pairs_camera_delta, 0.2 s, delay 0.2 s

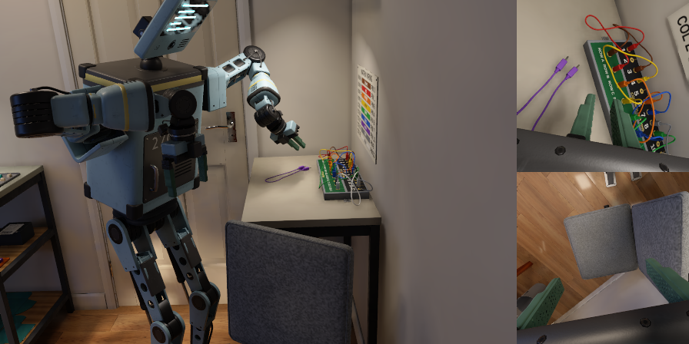R -177 31 1167, 6 95 32, 53 -30 79, 110. L 168 -106 1871, 67 53 52, 72 -27 -64, 22. Base. Camera 637, -6 -95 -32

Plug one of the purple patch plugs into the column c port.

R: position x=+0 y=+0 z=+0 | L: position x=-23 y=+37 z=+68 rotation rx=+21.4 ry=+8.0 rz=+12.6 | base forward=+0 left=+0 turn_left=+0.0
